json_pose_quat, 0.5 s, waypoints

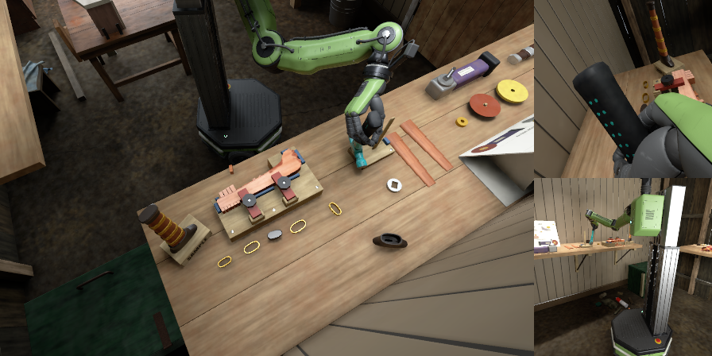R 395 -747 1042, 36 -72 -60, -93 -33 -16, 0, tips 16 48 119, 21 58 123, 4 56 123, -12 60 121. Base. Camera 127 -1113 1623, 1 43 -90, 100 -4 -1
{"arm": {"position": [0.395, -0.747, 1.042], "rotation": [0.197, 0.708, -0.545, 0.404], "gripper": 0.000, "thumb": [0.016, 0.048, 0.119], "index": [0.021, 0.058, 0.123], "middle": [0.004, 0.056, 0.123], "ring": [-0.012, 0.060, 0.121]}, "base": [0.000, 0.000, 0.000]}

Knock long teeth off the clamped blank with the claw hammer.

{"arm": {"position": [0.428, -0.726, 1.056], "rotation": [0.156, 0.747, -0.507, 0.400], "gripper": 0.007, "thumb": [0.015, 0.038, 0.123], "index": [0.021, 0.062, 0.125], "middle": [0.004, 0.060, 0.125], "ring": [-0.012, 0.061, 0.121]}}
